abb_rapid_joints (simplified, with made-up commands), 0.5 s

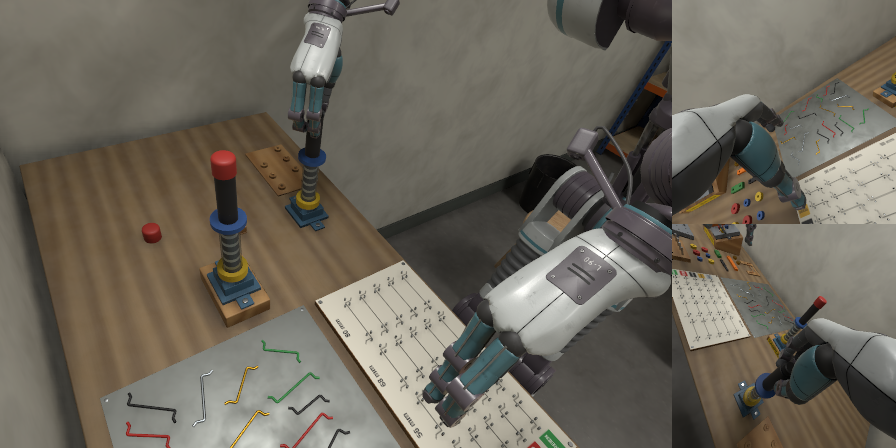R joints -17 82 27 131 81 -54 3, 488 -363 230, 0 0 -100, 82 57 1, 20, tips 21 38 153, 34 80 155, 9 76 154. L joints 65 47 -49 132 41 -99 62, 584 143 256, 0 0 -100, -100 0 0, 119, tips 21 13 152, 30 -130 154, 6 -130 154. Torso joints 540. Base. Camera 874 216 644, -46 -56 -69, -83 55 11
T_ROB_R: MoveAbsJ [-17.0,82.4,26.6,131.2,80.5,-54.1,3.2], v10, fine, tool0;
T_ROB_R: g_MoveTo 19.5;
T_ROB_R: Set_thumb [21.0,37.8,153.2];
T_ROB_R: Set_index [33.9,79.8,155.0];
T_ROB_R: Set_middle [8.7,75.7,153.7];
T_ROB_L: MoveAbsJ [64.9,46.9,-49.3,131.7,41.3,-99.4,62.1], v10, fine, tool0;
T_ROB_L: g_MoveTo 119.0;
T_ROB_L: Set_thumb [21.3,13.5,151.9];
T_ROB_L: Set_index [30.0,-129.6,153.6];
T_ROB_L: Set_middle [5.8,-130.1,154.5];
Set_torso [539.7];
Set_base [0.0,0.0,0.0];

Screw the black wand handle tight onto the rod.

T_ROB_R: MoveAbsJ [-15.8,90.0,22.2,123.8,105.7,-51.4,-33.6], v80, fine, tool0;
T_ROB_R: g_MoveTo 23.6;
T_ROB_R: Set_thumb [20.6,35.6,153.5];
T_ROB_R: Set_index [33.5,82.1,155.4];
T_ROB_R: Set_middle [8.6,78.4,153.8];
T_ROB_L: MoveAbsJ [64.9,46.9,-49.2,131.6,41.3,-99.3,62.1], v10, fine, tool0;
Set_base [0.0,-0.1,0.0];
